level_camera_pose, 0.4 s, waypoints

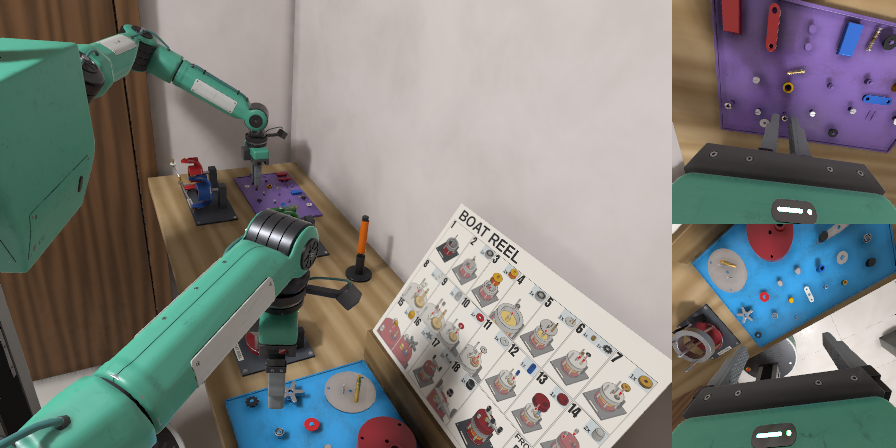R -42 537 507, 0 100 0, 6 0 -100, 110. L -203 695 1434, -1 100 0, 42 0 -91, 15. Base. Camera 1536, 4 50 86, 100 -8 0
R489634377500600500506500400110 L449674608499600500542500409015 B500500500

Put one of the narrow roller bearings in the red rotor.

L450674609500600500542500409015
